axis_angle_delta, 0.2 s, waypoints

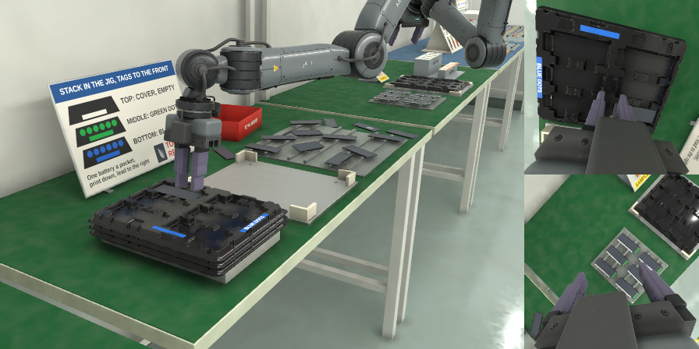R 427 -458 227, 41 -23 -88, -46 -89 2, 94. L 194 820 103, -3 17 -98, 98 18 0, 26. Base. Camera -526 1456 481, 61 -71 -36, -76 -65 1

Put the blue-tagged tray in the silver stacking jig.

right position: 0.0 0.0 0.0
left position: -1.2 1.5 0.1; rotation: 0.47 0.59 -0.66 0.6
